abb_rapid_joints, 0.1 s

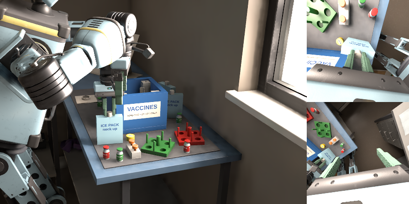R joints 149 83 -104 131 -68 106 -115, 302 -371 321, 0 0 -100, -25 -97 0, 110. L joints 110 -2 -99 108 89 -81 18, 300 -84 140, 0 0 -100, -100 2 0, 21. Torso joints 471. Base. Camera 137 -1450 715, 22 91 -36, 97 -23 3
T_ROB_R: MoveAbsJ [149.3,83.3,-104.5,131.3,-68.4,106.4,-114.7], vmax, fine, tool0;
T_ROB_R: g_MoveTo 110.0;
T_ROB_L: MoveAbsJ [110.1,-1.7,-99.2,107.7,89.2,-80.5,18.4], vmax, fine, tool0;
T_ROB_L: g_MoveTo 21.1;
Set_torso [471.1];
Set_base [0.0,0.0,0.0];

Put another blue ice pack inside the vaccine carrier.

T_ROB_R: MoveAbsJ [149.3,83.3,-104.5,131.4,-68.4,106.4,-114.7], vmax, fine, tool0;
T_ROB_L: MoveAbsJ [111.2,-1.5,-97.6,108.0,90.6,-81.7,18.4], vmax, fine, tool0;
T_ROB_L: g_MoveTo 10.0;
